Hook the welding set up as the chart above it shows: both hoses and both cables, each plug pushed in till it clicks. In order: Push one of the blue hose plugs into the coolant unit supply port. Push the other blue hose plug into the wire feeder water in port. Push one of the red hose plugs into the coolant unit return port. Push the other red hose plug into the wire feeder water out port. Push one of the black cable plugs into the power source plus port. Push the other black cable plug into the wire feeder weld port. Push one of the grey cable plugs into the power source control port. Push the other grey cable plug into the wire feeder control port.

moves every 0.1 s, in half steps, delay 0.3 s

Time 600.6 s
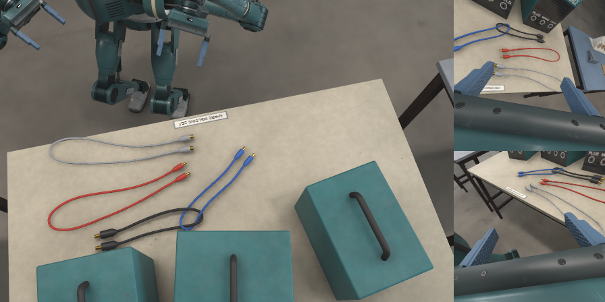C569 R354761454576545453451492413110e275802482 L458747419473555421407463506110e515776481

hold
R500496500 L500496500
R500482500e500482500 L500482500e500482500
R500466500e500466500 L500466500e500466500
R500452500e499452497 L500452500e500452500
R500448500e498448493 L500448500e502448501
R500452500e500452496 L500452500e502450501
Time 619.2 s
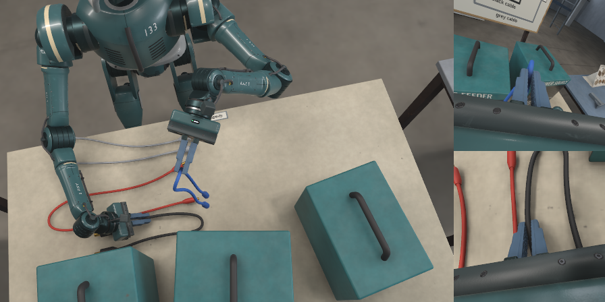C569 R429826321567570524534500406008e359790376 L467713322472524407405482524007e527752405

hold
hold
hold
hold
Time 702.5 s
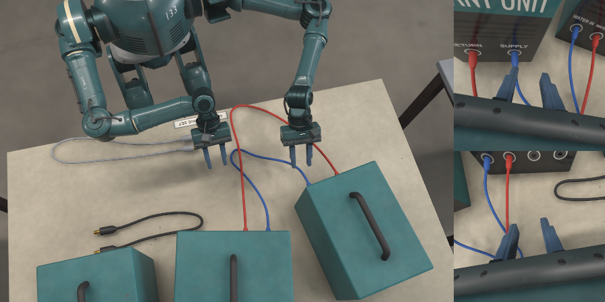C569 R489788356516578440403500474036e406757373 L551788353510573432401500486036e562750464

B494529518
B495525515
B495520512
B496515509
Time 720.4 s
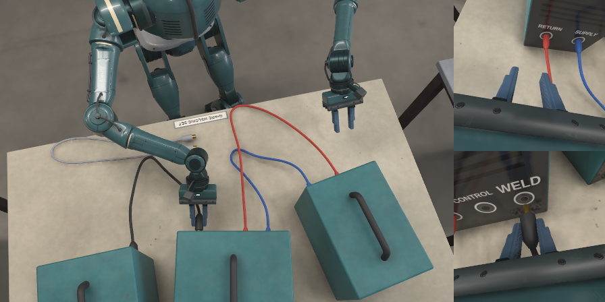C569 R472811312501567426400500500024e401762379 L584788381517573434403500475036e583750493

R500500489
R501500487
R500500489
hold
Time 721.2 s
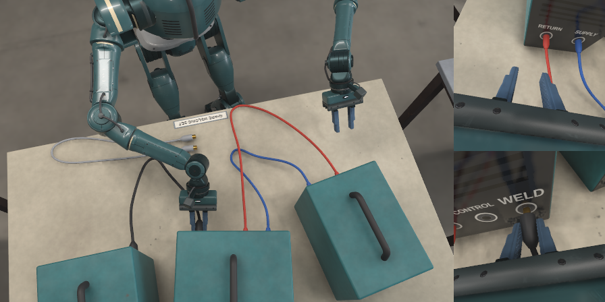C569 R472811308500568426400500500024e404762379 L584788381517573434403500475036e583750493

R499502470
hold
hold
R499502487
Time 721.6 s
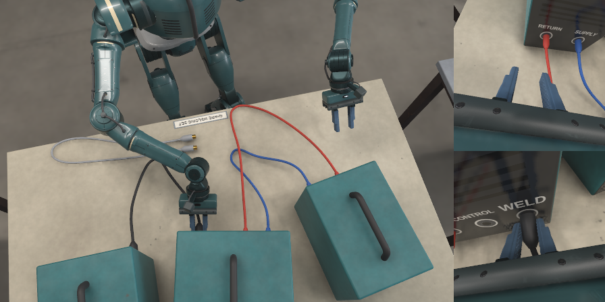C569 R472811304500568427400500500024e406762379 L584788382517573434403500475036e583750493

R498502495
R498502499
R499500502
R499500504
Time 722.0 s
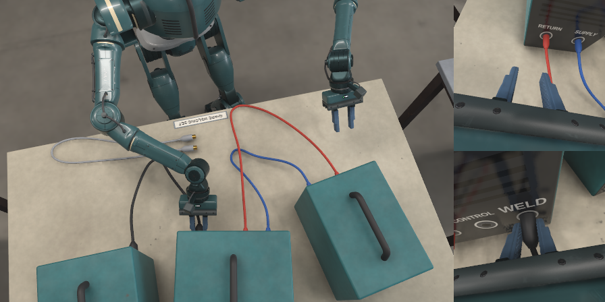C569 R472811304500568427400500500024e406762379 L584788382517573434403500475036e583750493

hold
hold
R499500502500502500515
hold
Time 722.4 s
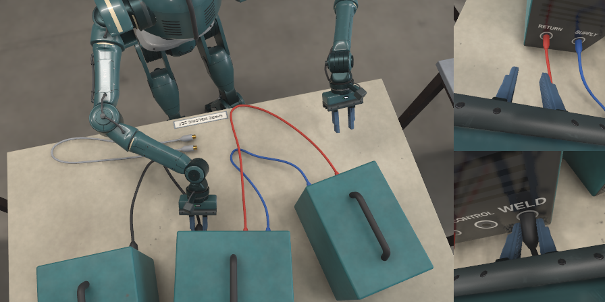C569 R472811304500567426400500499024e405762379 L584788381517573434403500475036e583750493

hold
hold
hold
hold
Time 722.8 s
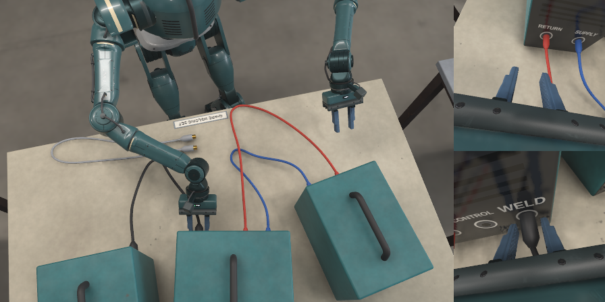C569 R472811305500567426400500500039e405762379 L584788381517573434403500475036e583750493

R501498503
R501478513
R501456526500498500500
R499444532500490500500
R496448528500480500500
R494462521502472501500
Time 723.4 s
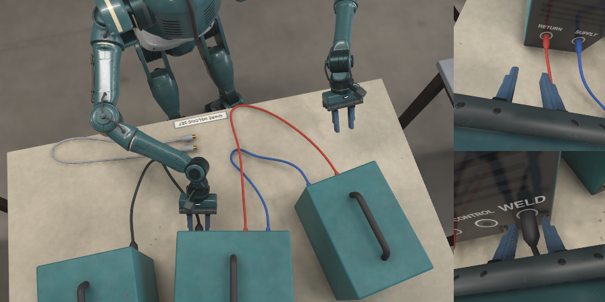C569 R472809306500567426400500500039e405761379 L584788381517573434403500475036e583750493

R492472514502466501494
R492482510501462498500
R493486508501460498500e443488510
R492490510500460500500e449486510
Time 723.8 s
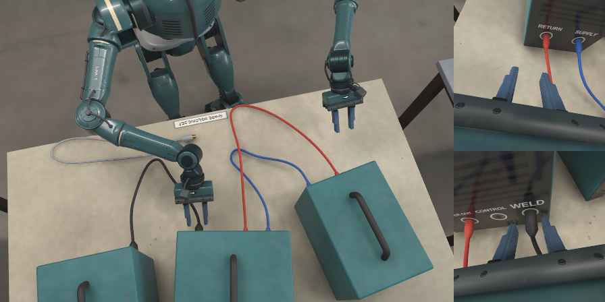C569 R472799312509568427401500488039e396757378 L584788381517573434403500475036e583750493

R491490512500462500500e453488512
R489494517500462500500e452492514
R487494523501462498500
R485498533500462500500
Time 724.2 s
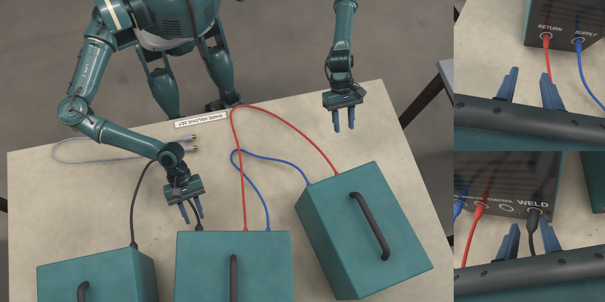C569 R470796314529568433408500460033e384754380 L584788381517573434403500475036e583750493

R484498541500462500500
R482504551500462500500
R480508559500462500500
R476510568502462501500
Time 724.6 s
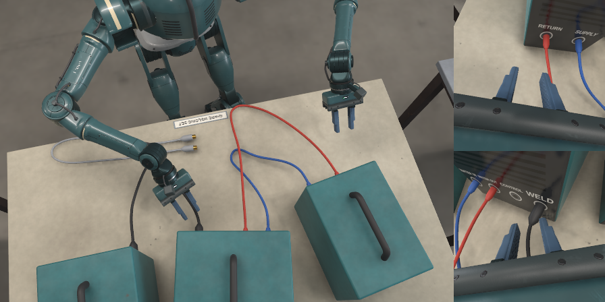C569 R467795319547568443423500437033e374753384 L584788381517573434403500475036e583750493

R475512576502460501500
R474514584500460500500
R472518590500462500500
R468520599500462500500
